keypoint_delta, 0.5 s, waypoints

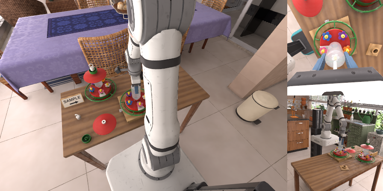R -47 559 497, 0 100 0, -16 0 99, 55. Base. Head -31 52. Camera 740, 0 79 62, 100 0 0

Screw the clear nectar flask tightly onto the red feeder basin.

R500500500434501530566501473 B500500500 E501500
